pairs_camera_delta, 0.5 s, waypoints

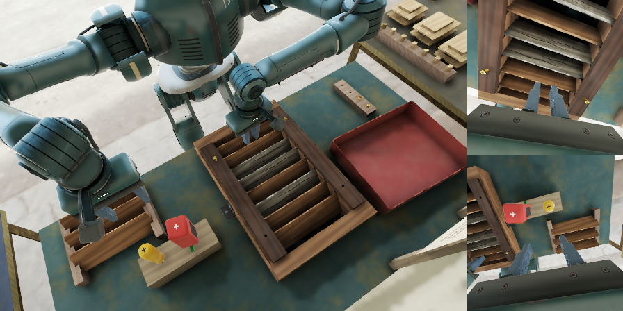R -197 94 504, 8 49 87, -86 48 -19, 56. L 47 -51 741, 9 48 87, -81 55 -22, 20. Base. Camera 743, -8 -49 -87

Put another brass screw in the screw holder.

R: position x=+0 y=+0 z=+0 rotation rx=+0.0 ry=+0.1 rz=+0.0 | L: position x=-97 y=+50 z=-13 rotation rx=-0.3 ry=-0.2 rz=+0.1 | base forward=+0 left=+0 turn_left=+0.0
